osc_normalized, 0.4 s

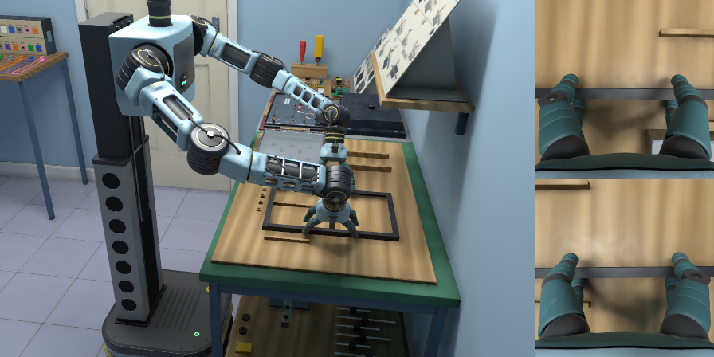R 570 -251 37, -1 50 -87, 100 1 0, 112, tips 19 -66 131, 19 67 131, -19 66 131, -19 -67 131. L 567 -27 37, 1 -49 -87, -100 -1 0, 112, tips 19 66 131, 19 -66 131, -19 -66 131, -19 66 131. Base. Camera 538 -1377 777, -11 87 -47, 99 13 2

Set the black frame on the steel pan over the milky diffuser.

[0.003, 0.007, 0.030, 0.000, 0.000, 0.000, -1.00, 0.000, 0.000, 0.000, 0.000, 0.000, 0.000, 0.000, 0.000, 0.000, 0.000, 0.000, 0.000, -0.001, -0.007, 0.029, -0.007, -0.002, -0.001, -1.00, 0.000, 0.000, 0.000, 0.000, 0.000, 0.000, 0.000, 0.000, 0.000, 0.000, 0.000, 0.000, 0.000, 0.000, 0.000]
